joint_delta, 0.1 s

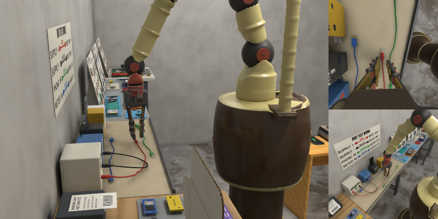R joints -7 18 35 100 1 27 79, 522 62 47, -1 1 -100, -96 -29 1, 20. Torso joints 253. Base. Camera 401 1433 538, 1 -96 -27, -100 -1 -1

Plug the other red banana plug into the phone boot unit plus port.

R500502504500494493507500 B500500500
